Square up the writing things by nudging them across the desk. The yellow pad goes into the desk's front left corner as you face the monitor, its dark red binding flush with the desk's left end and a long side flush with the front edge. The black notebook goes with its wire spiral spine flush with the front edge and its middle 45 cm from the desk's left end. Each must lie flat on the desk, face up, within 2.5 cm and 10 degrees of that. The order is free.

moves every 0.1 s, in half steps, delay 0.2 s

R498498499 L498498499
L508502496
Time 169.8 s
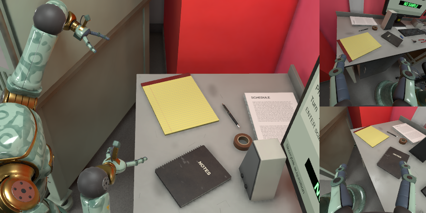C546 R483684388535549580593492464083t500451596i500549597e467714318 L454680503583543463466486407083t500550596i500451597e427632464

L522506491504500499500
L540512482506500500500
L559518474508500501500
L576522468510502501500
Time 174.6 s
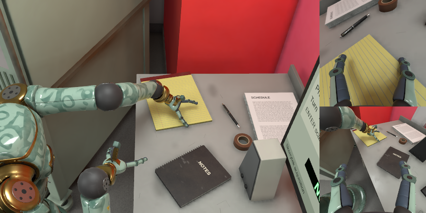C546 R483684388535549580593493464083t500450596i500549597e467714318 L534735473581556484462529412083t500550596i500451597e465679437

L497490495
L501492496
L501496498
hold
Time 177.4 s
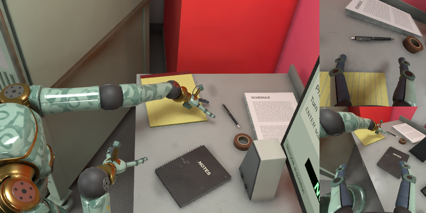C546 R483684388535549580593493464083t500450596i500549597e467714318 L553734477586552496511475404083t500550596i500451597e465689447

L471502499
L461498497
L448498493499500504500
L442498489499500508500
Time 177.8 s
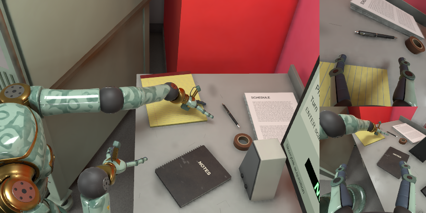C546 R483684388535549580593493464083t500450596i500549597e467714318 L550736478586552498515471405083t500550596i500451597e465690445

L449498487499500508500
L466498489
L487494496
L503490503
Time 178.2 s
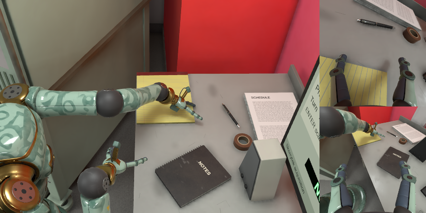C546 R483684388535549580593493464083t500450596i500549597e467714318 L541735476583555497516472405083t500550596i500451597e466684435

L507492504
hold
hold
hold
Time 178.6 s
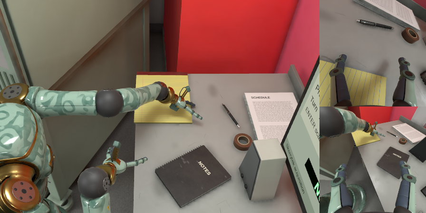C546 R483684388535549580593493464083t500450596i500549597e467714318 L540734475583556497516471406083t500550596i500451597e466683434

R513506504499504502500 L496486507502500501500
R533512509501508504500 L492474516504502499500
R552520513502512507500 L484464528506504500500
R570528519503514509500 L474456540509506499500
R585536522503518511500 L464446551509506499500
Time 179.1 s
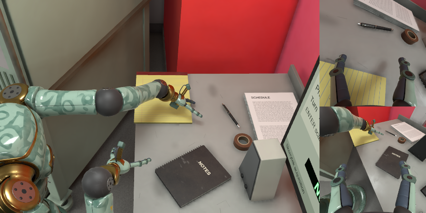C546 R486685388536550579592494462083t500450596i500549597e467715318 L540733476583556498516472405083t500550596i500451597e465682435

R592538522504520514500 L456442557509506499500
R594540523504520514500 L452442560511508497500
R594542523504520514500 L453446558511508497500
R594544523503520511500 L458454551511506499500e493474534
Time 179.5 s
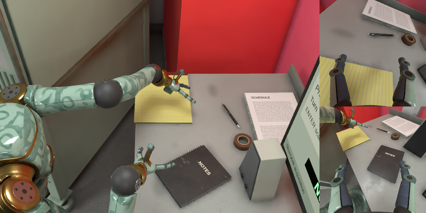C546 R505693393541552575587503450083t500450596i500549597e469718324 L533721487583555498511479403083t500550596i500451597e465676438

R592546522503520511500 L463464542509506499500
R589550524504520514500 L471478530
R589554524504522514500 L480490523503502499500
R585558522504522514500 L490494511
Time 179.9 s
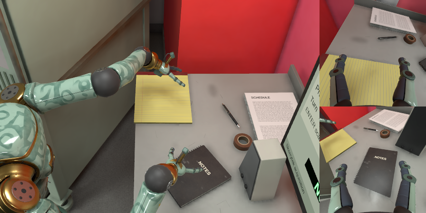C546 R526703397547554570578513438083t500450596i500549597e472720333 L525711498584554498506487401083t500550596i500451597e463670444

R578562520502520513500 L494496504502500501500
R563564519503518511500 L496498499
R546560515503516509500
R526548511502512507500
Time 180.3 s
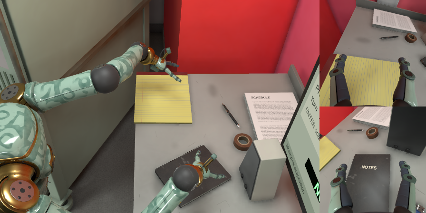C546 R545716402551558564565522428083t500450596i500549597e476720344 L522710501584554498505488401083t500550596i500451597e463669446

R511534506501508504500
R501518503
hold
hold
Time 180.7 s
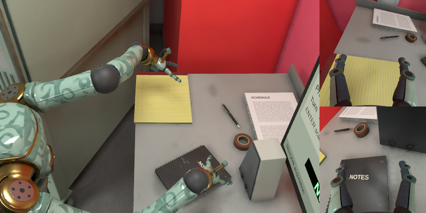C546 R552727405553560560557527423083t500450596i500549597e476720350 L522710501584555498505489401083t500550596i500451597e463669445

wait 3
R494496498
hold
R496496499
hold
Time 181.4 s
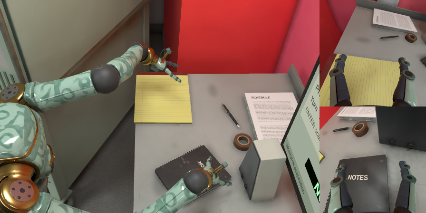C546 R552728405553560560557527422083t500450596i500549597e476721350 L522710501584555498505489401083t500550596i500451597e463669445

hold
R497514503
R500530506
R500536513
R498532518
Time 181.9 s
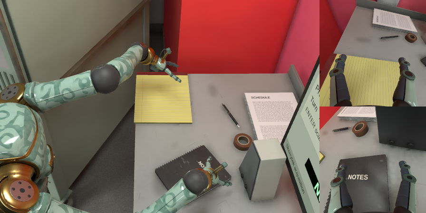C546 R552729405553560560557527422083t500450596i500549597e476721350 L522710501584555498505489401083t500550596i500451597e463669445

R498518525
R499504529
R499498540
R499498546503500499500
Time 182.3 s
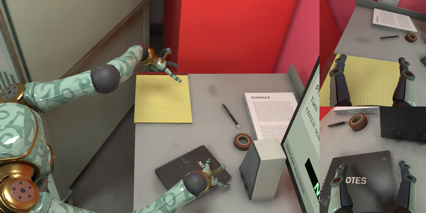C546 R553735409553560560557527422083t500450596i500549597e475723354 L522710501584555498505489401083t500550596i500451597e463669445

R499498554
R499498561503500499500
R496496562
R490496562503500499500
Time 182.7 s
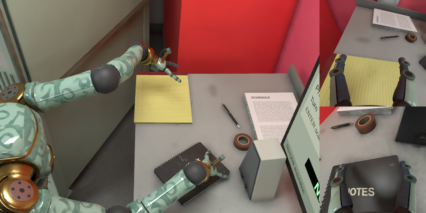C546 R553735419553559560557528423083t500450596i500550596e476721361 L522710501584555498505489401083t500550596i500451597e463669445

R484498560
R478498558501500498500
R469498555i500499501
R462498551
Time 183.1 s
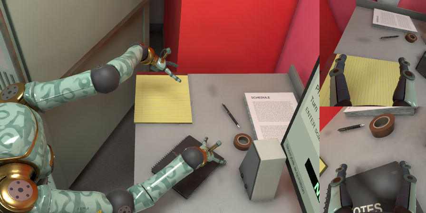C546 R552735433554558561557528423083t500450596i500550596e476717371 L522710501584555498505489401083t500550596i500451597e463669445

R454498544499500502500i500498501
R449498540
R443498532497500501500e488518504
R439498524497500503500i500499500
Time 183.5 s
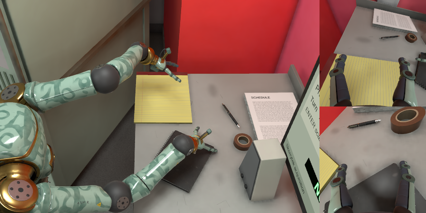C546 R545735444554558561557528423083t500450596i500550597e473719377 L522710501584555498505489401083t500550596i500451597e463669445

R438498515497500503500
R435498510497500503500
R435498506496500505500
R438498502494500504500i500501499
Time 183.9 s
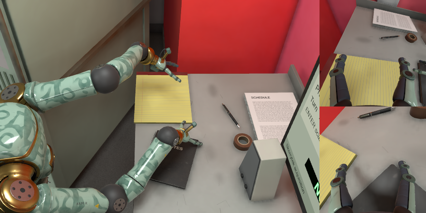C546 R533735450553560560557527422083t500450596i500548597e470724377 L522710501584555498505489401083t500550596i500451597e463669445

R449498500
R465498499497500501500
R487494500499500502500
R504490499i500501500
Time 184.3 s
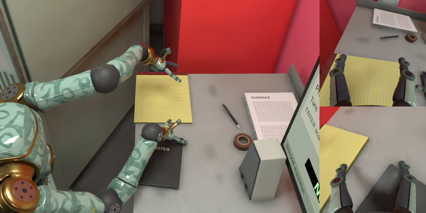C546 R520735451551564558556526421083t500450596i500548597e466730376 L522710501584554498505489401083t500550596i500451597e463669445

R507492498
R503494497
hold
R499498497
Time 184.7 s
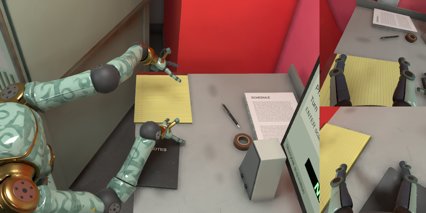C546 R520734451551564557556526421083t500450596i500550596e466730377 L522710501584555498505489401083t500550596i500451597e463670445

hold
hold
R499500497
hold
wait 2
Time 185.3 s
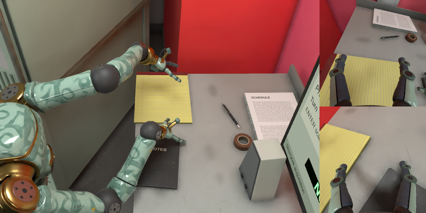C546 R520734451551564557556526421083t500450596i500550596e466729377 L522710501584555498505489401083t500550596i500451597e463669445

R500484494499498496500
R501466492499496491500
R494446487498492487500e517486487
R484432484499488483500e519484481
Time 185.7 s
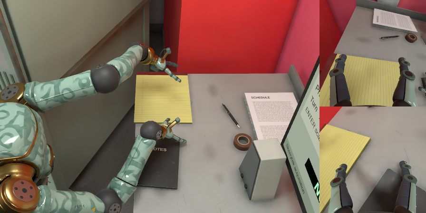C546 R521732451552563558557525422083t500450596i500550596e466729376 L522710501584555498505489401083t500550596i500451597e463669445

R477430482498488480500e517486480
R475436481497490482500
R478454484498492487500
R483474488499494491500
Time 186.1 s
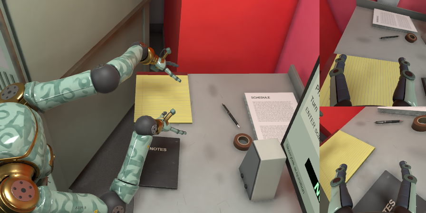C546 R518720448554558561565517426083t500450596i500550596e470727373 L522710501584554498505489401083t500550596i500451597e463669445

R490488492
R495496496501498498500
hold
R498498499
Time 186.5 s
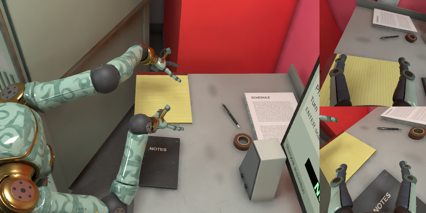C546 R515714446556555562569512428083t500450596i500550596e471726371 L522710501584555498505489401083t500550596i500451597e463669445

hold
hold
hold
hold
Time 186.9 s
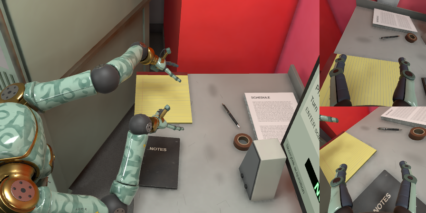C546 R515714446555555563569512429083t500450596i500550596e471726371 L522710501584555498505489401083t500550596i500451597e463669445

hold
hold
hold
hold
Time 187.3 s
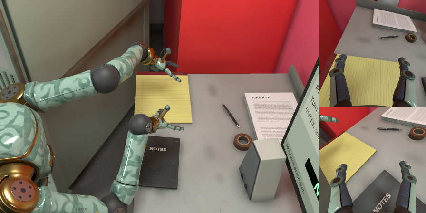C546 R515714446555555563569512429083t500450596i500550596e471726371 L522710501584555498505489401083t500550596i500451597e463669445

done
